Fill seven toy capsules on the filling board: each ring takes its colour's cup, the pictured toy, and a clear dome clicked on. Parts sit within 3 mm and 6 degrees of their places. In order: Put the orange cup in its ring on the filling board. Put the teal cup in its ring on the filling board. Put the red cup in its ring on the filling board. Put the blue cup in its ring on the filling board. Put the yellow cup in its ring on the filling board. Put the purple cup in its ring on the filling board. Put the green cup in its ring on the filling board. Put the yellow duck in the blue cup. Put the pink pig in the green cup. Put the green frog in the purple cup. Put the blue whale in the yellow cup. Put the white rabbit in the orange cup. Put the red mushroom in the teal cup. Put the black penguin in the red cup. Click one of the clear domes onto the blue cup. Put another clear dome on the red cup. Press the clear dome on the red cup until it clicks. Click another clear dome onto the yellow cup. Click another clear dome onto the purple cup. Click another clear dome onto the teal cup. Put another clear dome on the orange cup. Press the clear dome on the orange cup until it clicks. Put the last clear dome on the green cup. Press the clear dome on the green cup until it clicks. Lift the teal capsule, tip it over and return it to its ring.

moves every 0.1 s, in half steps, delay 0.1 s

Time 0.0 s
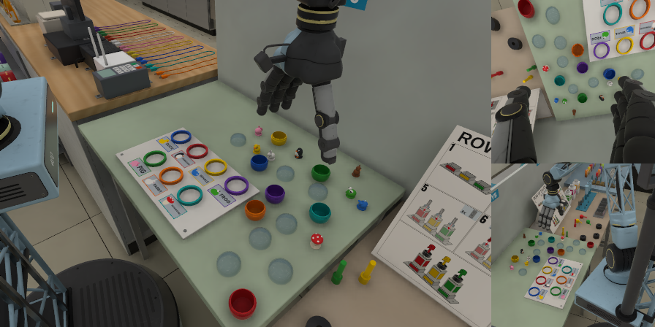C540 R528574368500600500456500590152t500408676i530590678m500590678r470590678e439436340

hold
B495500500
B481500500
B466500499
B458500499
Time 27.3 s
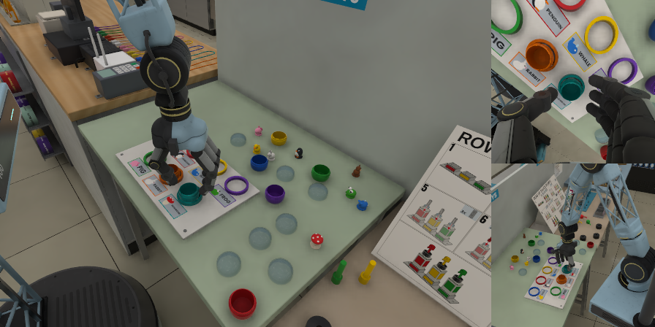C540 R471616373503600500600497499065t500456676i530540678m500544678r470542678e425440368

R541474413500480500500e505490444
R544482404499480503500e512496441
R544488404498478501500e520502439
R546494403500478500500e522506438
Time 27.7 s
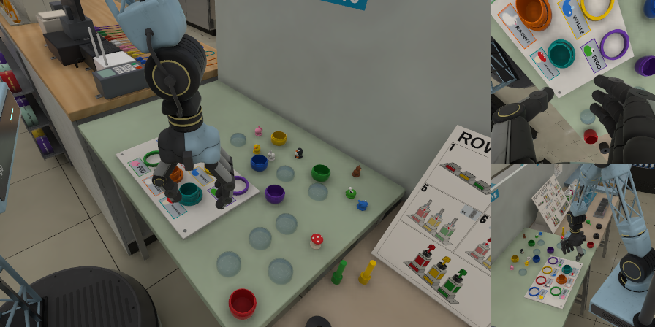C540 R481612351503600501598497517071t500452676i530546678m500546678r470546678e427439354

R546498401500480500500e524510438
R546502401500480500500
R546504401499480498500
R545508399497480499500
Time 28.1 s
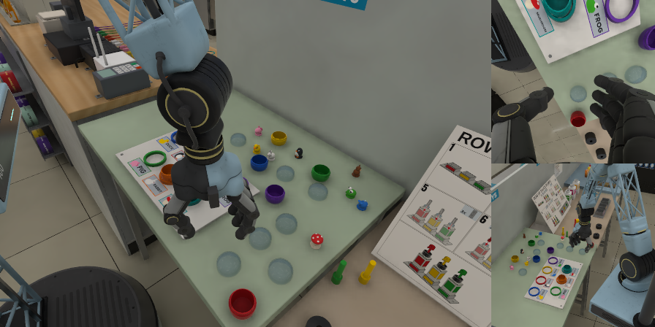C540 R490612332503600501595497530071t500452676i530546678m500546678r470546678e433442340

R546512403498480501500
R540518416500482500500
R532520431499486498500
R521520453499490498500
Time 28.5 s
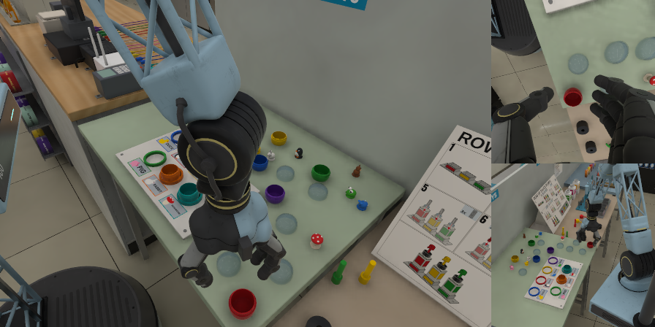C540 R499616314502600502590497543072t500452676i530546678m500546678r470546678e439447327

R512520473
R508514487
R503510495
hold
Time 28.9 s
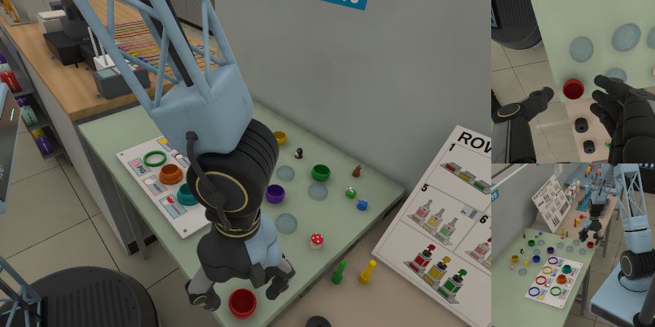C540 R501619310503600502589497545072t500452676i530546678m500546678r470546678e442450324

R500502500500498500500
R500498500
hold
hold
hold
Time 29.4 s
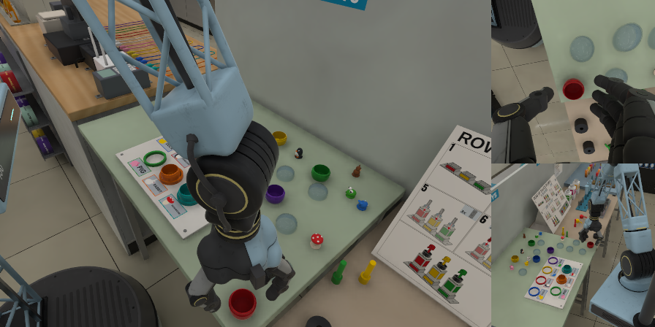C540 R501619310503600502589497545072t500452676i530546678m500546678r470546678e442450324

R500518500t500503500i500497500m500497500r500497500
R502536499t500507500i500494500m500493500r500494500
R502538499t500510500i500490500m500490500r500490500
R500530500t500512500i500489500m500489500r500489500
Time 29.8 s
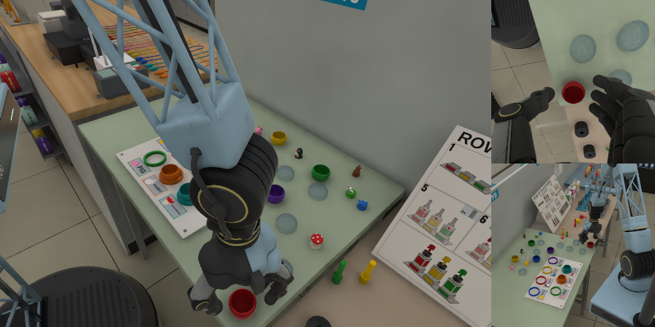C540 R501626309502600502589497545058t500458676i530539678m500539678r470539678e447454323

R498518501t500512500i500488500m500489500r500488500
R500512500t500512500i500488500m500488500r500488500
Rt500503500i500499500m500498500r500499500
Rt500504499i500500499m500498499r500500499
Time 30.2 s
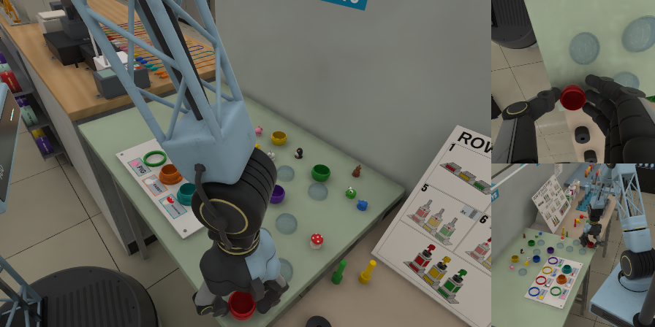C540 R501628309503600502589497545043t500466676i530529678m500533679r470530678e448456322

Rt500507497i500500499m500496498r500500499
Rt500508497m500494498r500498499
Rt500509498i500496500m500492499r500496500
Rt500507499m500491499
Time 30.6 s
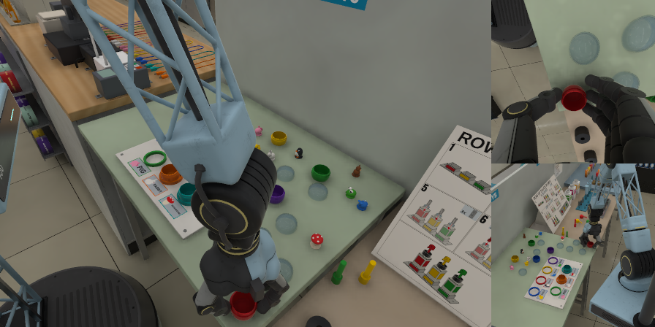C540 R501628309503600502589497545041t500469675i530528677m500534678r470529677e448456322

R500498500m500490498
R500492500t500507499i500498500m500489498r500496500
R499484503t500508498m500489498r500496499
R495468512500494500500i500498500m500489498
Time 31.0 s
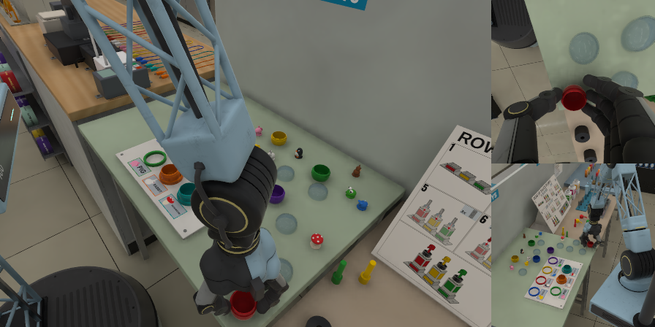C540 R501625310503600502589497546040t500469676i530525677m500533679r470527678e447454322

R490456528500484500500
R483456556500470500500t500507498i500499500r500498500
R474464582500460500500t500506499i500501500m500491498r500499500
R470472600498454501500m500490498
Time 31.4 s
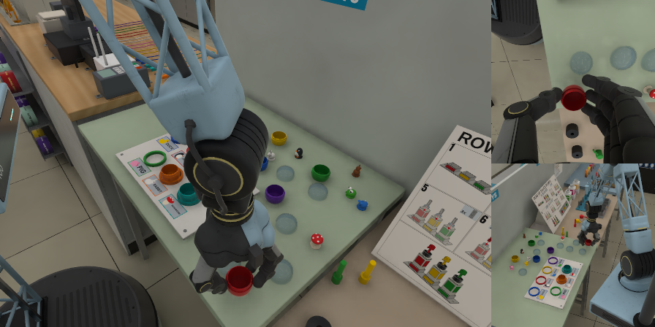C540 R497617321503600502578497562040t500469676i530524677m500533679r470528678e439447327

R468478607500452500500t500507498r500497499
R466484610501452502500t500509498i500499500
R464488610501454502500m500489498
R465492612501456502500r500497499
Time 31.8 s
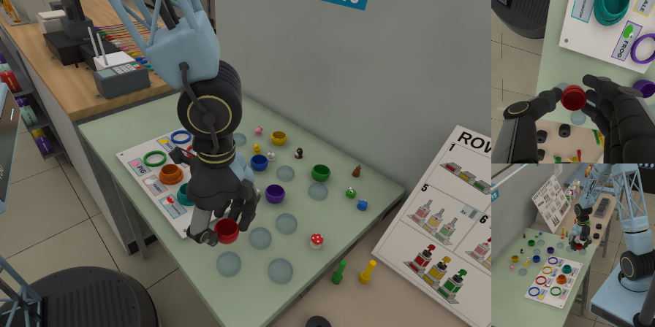C540 R489613348502600502547497588040t500469676i530524677m500533679r470527678e434443337

R465494612500456500500m500489497
R466496610502456499500
R466496610503458501500
R464498610501458502500
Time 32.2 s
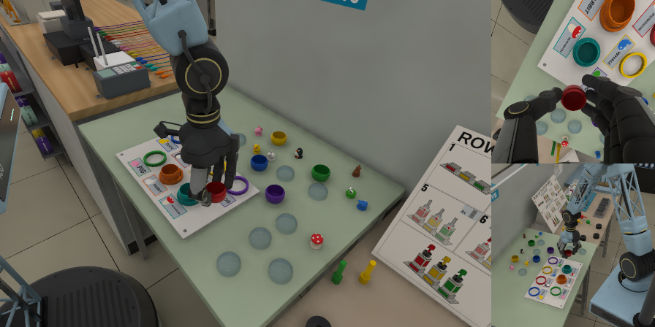C540 R481612371501600502516498599040t500469676i530524677m500532679r470527677e431441347

R464502610501456502500
R465504612503456501500
R466506610502456499500
R466510610500456500500
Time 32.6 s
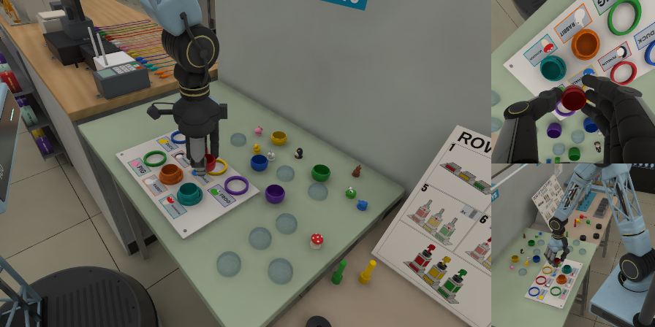C540 R475613393500600502487498599040t500469676i530524677m500532679r470527677e431442358

R466512610500458500500
R471514593503462501500
R474516574503468501500
R483518550502480499500
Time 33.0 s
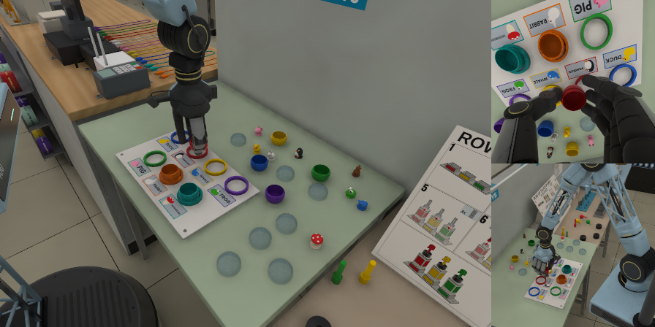C540 R467617414499600502458497591040t500469676i530524677m500532679r470527677e434446368

R490518535502490499500
R495514516
R499508504
hold
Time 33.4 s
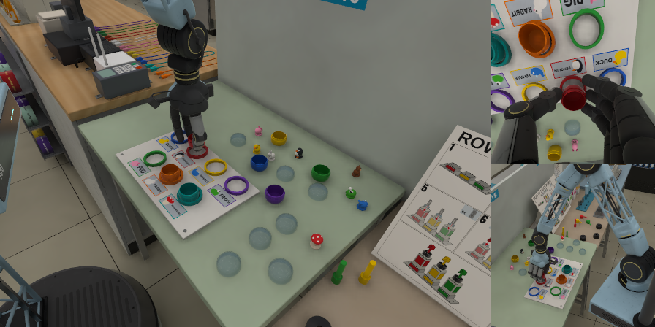C540 R466619418499600503455497589040t500469676i530524677m500532679r470527677e435448372

R500500500500500500500
R500500500
hold
R500502500
R499514498
R499526498
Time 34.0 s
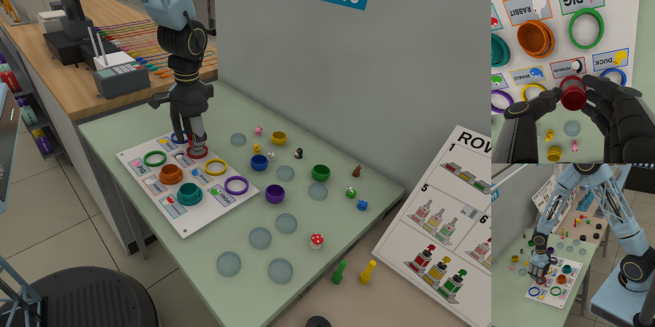C540 R466621418499600503455497589040t500469676i530524677m500532679r470527677e436449373

R499528498
R499522498
R499514498
R500510500
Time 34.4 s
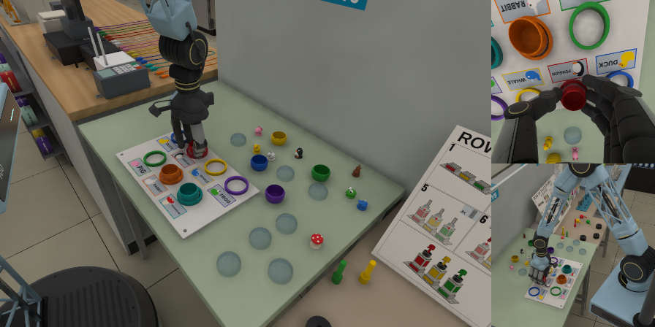C540 R466625418499600503455497589040t500469676i530524677m500532678r470527677e439452375

Rm500491499
hold
hold
R499504498t500505499m500495500r500499500
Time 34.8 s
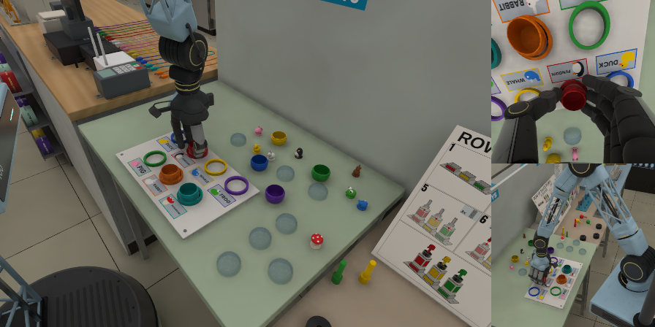C540 R466625418499600503455496589040t500469676i530524677m500532678r470527677e439452375

R499502498t500499500m500499500r500499500
R500500500i500501500m500500499r500501500
R500498500m500501500
R500494500t500499500i500502500m500501500r500502500
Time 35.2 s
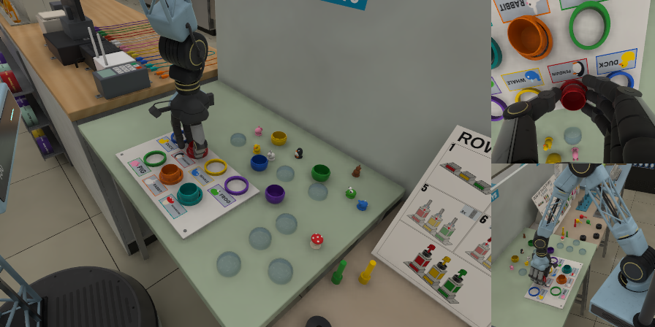C540 R466625418499600503455497589043t500467676i530524677m500534678r470528677e439452375

R500488500i500502500m500501500r500502500
R500478500t500495500i500506500m500505500r500506500
R502468499500498500500t500491500i500512501m500509500r500509501
R519464494500494500500t500491500i500514501m500509500r500511501
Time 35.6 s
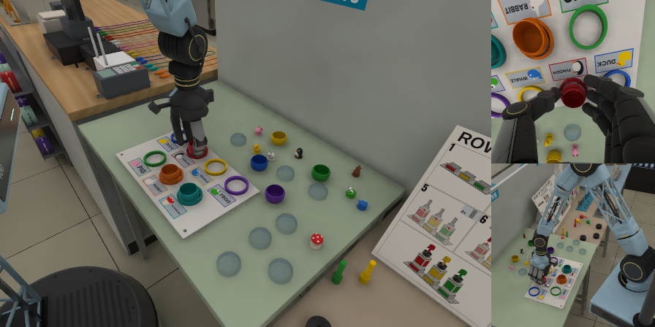C540 R466621418499600503455497589052t500463676i530530677m500538678r470533678e436449372

R540466487500488500500m500505500r500508500
R567474480500482500500m500501500e517502461
R586482474500478500500m500499500e533512458
R596490473500476500500m500498500e543522457
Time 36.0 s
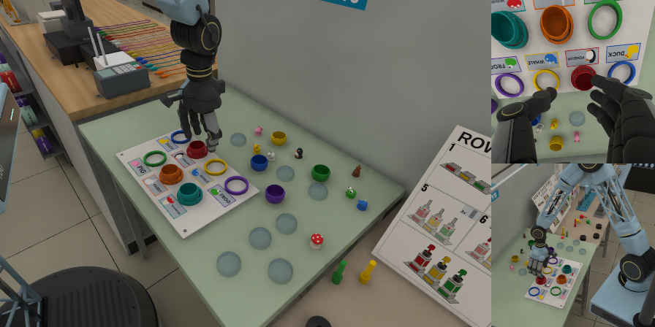C540 R482614413498600502442497581062t500457676i530540678m500542678r470541678e440449364

R600496472500478500500
R598502472500478500500
R594508474500478500500
R583512477500480500500
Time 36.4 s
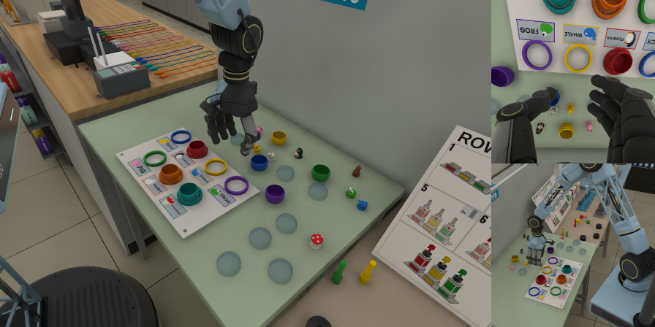C540 R501615408497600502430497572061t500457676i530540678m500541678r470541678e451456355

R567514480499484498500
R544516488499490498500
R527518493501494497500
R513514496
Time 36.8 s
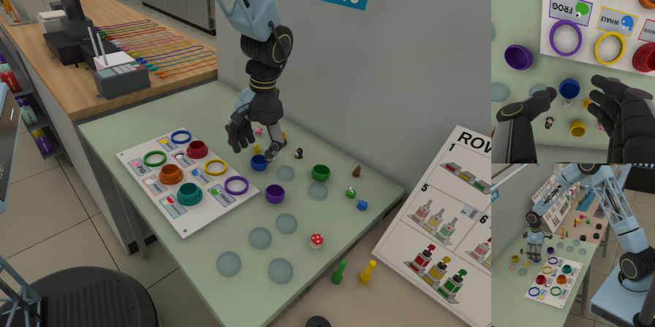C540 R512619405497600502424497565061t500457676i530540678m500541678r470541678e457463352

R506508498
hold
hold
hold
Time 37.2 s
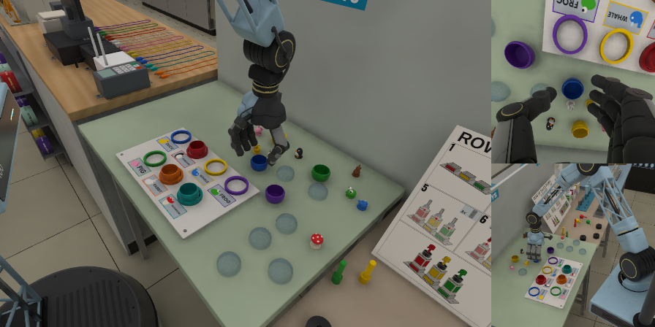C540 R512619405498600502424497565061t500457676i530540678m500541678r470541678e458463352

R499518498t500502500i500498500m500498500r500499500
R499534498t500506500i500495500m500495500r500495500
R499538498t500509500i500491500m500491500r500492500
R498530501t500511500i500489500m500489500r500489500
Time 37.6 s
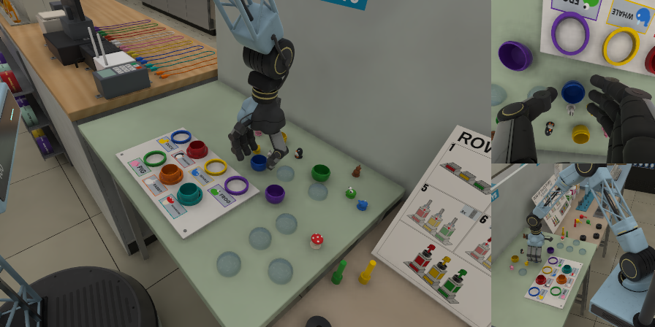C540 R512626404498600502424497565049t500463676i530534678m500535678r470536678e460466353

R498518501500500500500t500511500i500489500m500489500r500488500
R500510500t500503499i500499500m500499500r500499500
Rt500505498i500501499m500498499r500501500
Rt500508497i500500499m500495498r500501499
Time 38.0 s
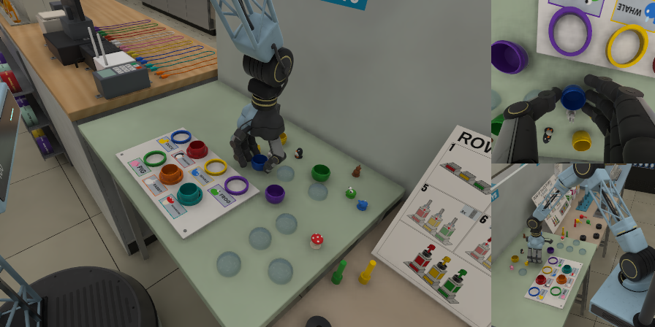C540 R512627404498600502424497565042t500468676i530530678m500533678r470531678e462468354

hold
Rt500508498i500496499m500492498r500496499
hold
Rm500490498
hold
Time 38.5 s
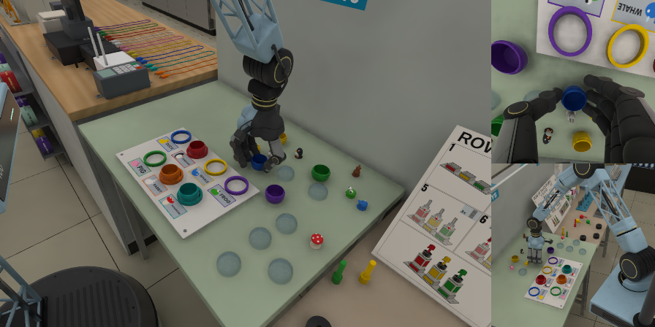C540 R512628404498600502424497565041t500469675i530526677m500533678r470529677e462468354

R500494500
R498484501t500508498
R493468504500504500500
R482454510500508500500
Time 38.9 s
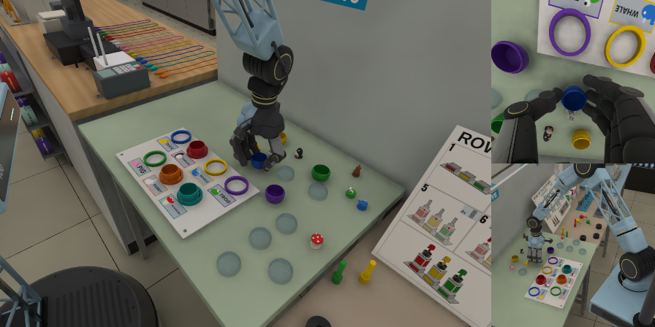C540 R512624405498600502425497566040t500469675i530526677m500533678r470529677e460466353

R457450522500516500500
R431456535500524500500
R416466544500528500500
R409476549498528501500
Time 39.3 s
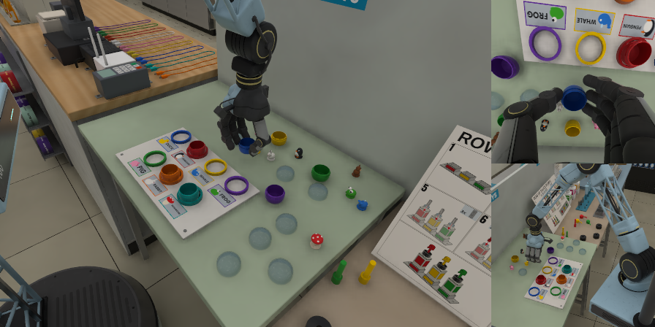C540 R496614413499600502439497579040t500470675i530526677m500533678r470529677e449456359

R405484550499528503500
R405490550501528502500
R404494548500528500500
R404500548500528500500
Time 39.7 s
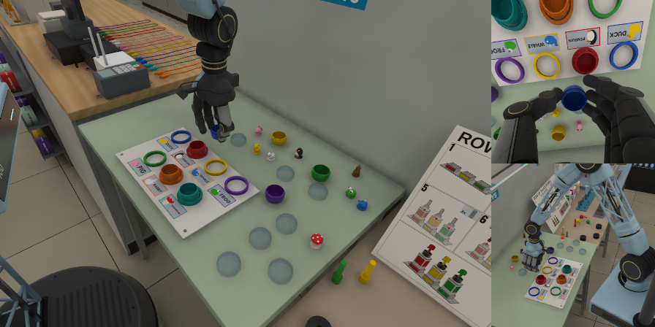C540 R475612423499600502457498590040t500470675i530526677m500533678r470529677e437448369

R403506551501528502500
R407510549501526502500
R419514541500524500500
R435518534500520500500
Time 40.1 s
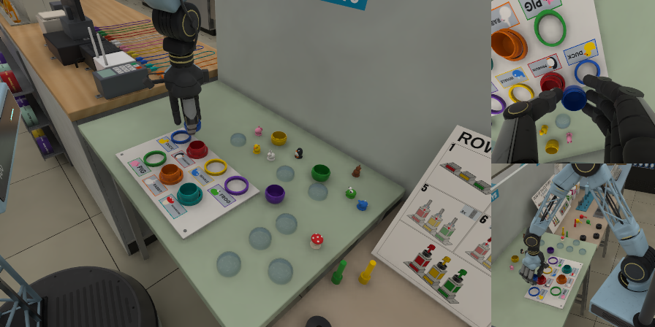C540 R458615432500600503473497596040t500470675i530526677m500533678r470529677e427446381

R457520522501512502500
R475520512501506502500
R487516506
R494510502
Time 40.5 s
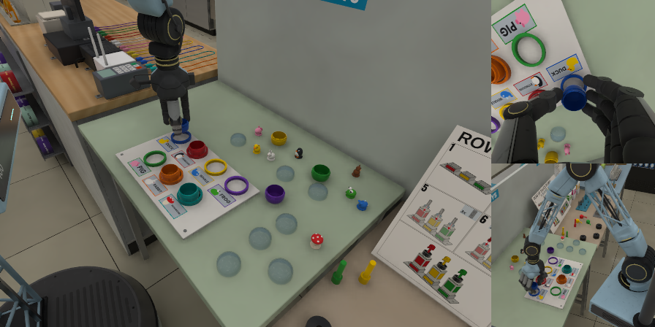C540 R451619436499600503480497598040t500470675i530526677m500533678r470529677e425447387

hold
Rt500507499m500490498r500497500
R500500500
hold
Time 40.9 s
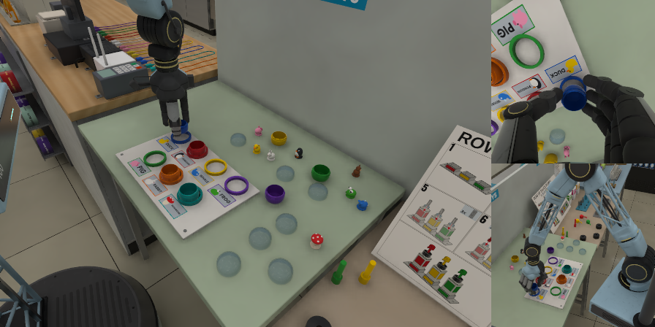C540 R451619436499600503479497598040t500469676i530526677m500533678r470528677e425448387

R500502500
R500514500
R499526498t500508498i500498500m500489498r500497499
R499528498
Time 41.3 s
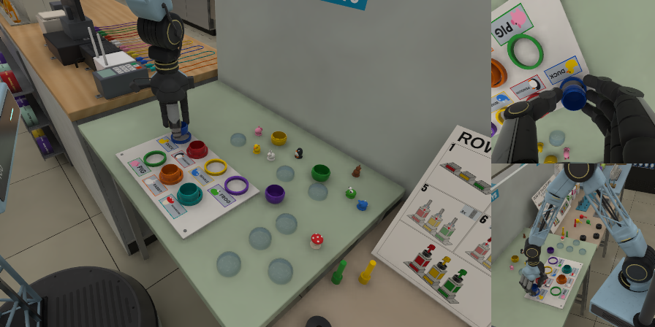C540 R451623436499600503479497598040t500469676i530525676m500533678r470528677e427449389

R499522498
R499514498
R502508499
Rm500492498
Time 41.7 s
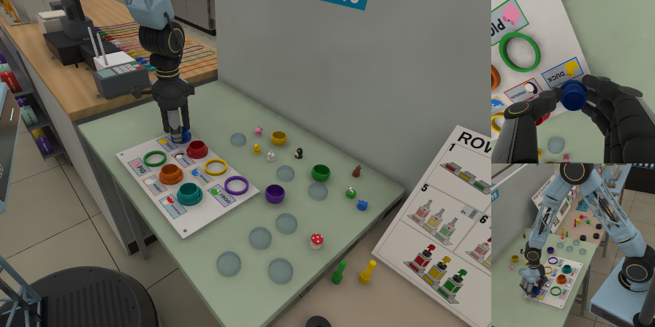C540 R451625435499600503479497598040t500469676i530524676m500532678r470528677e428451391

R500506500
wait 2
R499504498t500506498m500494499
R501502497t500502500m500498500r500499500
R499500498t500499500m500500501r500501500
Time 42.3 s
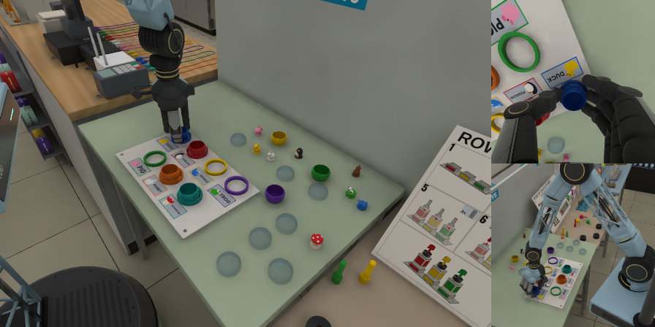C540 R451625435499600504479496598041t500469676i530524676m500533677r470528677e428451391

R500498500i500501500m500501500
R500494500t500499500i500502500r500501500
R500488500m500501499r500501500
R500478500t500497500i500504500m500503500r500503500
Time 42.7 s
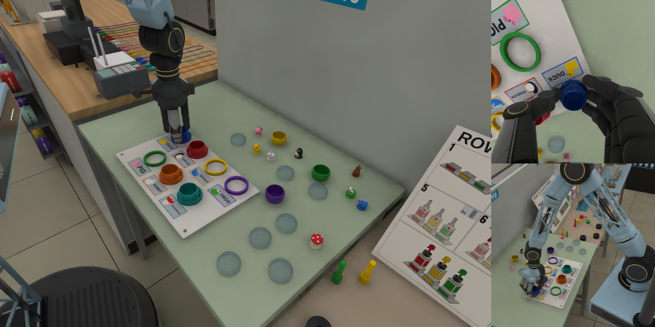C540 R451624435499600503479497598044t500467676i530525677m500535678r470529677e428450390

R504468499500502500500t500492500i500510501m500507500r500508500
R516462499500508500500t500489499i500514501m500510500r500511500
R536464501500514500500t500488499i500515501m500511500r500513500
R564470502500522500500t500490500i500513501m500510501r500511501
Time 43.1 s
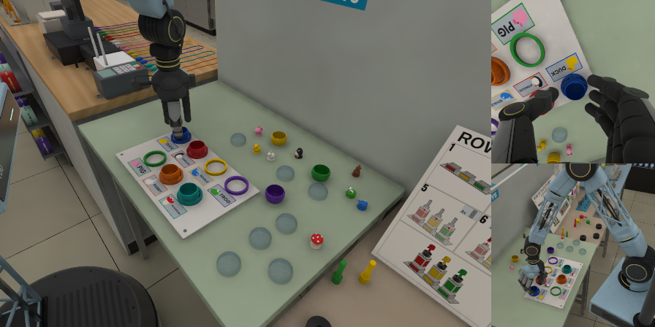C540 R455617435500600503485497599063t500458676i530538678m500544678r470539677e425447385

R587476501500528500500m500505500
R597484500500530500500m500501500
R597488502500528500500m500499500r500501500
R597492502500528500500m500498500
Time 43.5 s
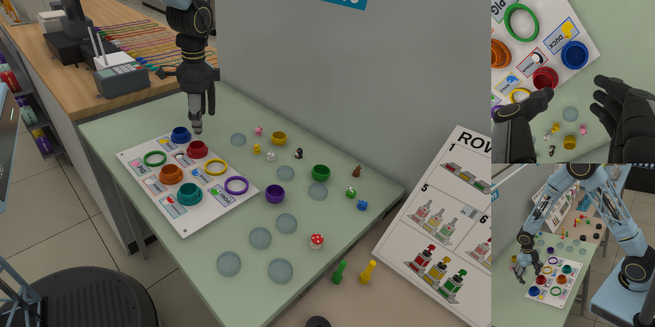C540 R474612436500600503506497600073t500452676i530546678m500548678r470546678e431449383

R599496499500528500500
R599498501499526498500
R597500502499526498500
R597504502499528498500
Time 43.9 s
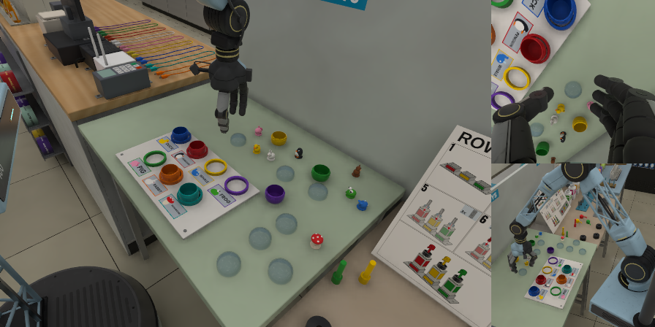C540 R496612437500600502526498596072t500452676i530546678m500547678r470546678e439456384

R599508499500528500500
R599510501502528499500
R595512503501526497500
R580516501499522498500
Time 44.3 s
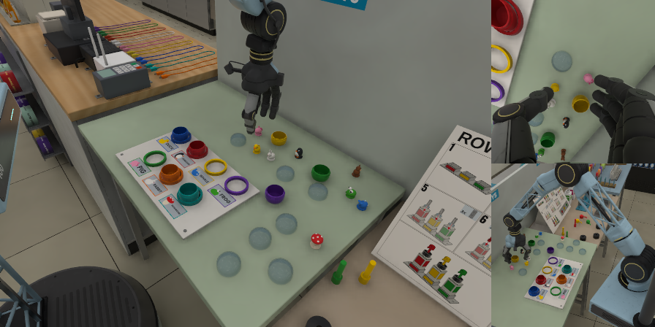C540 R519614437501600502548498588072t500452676i530546678m500547678r470546678e449465386

R563520500499518498500
R544520500501512497500
R527518500501506497500
R513514500
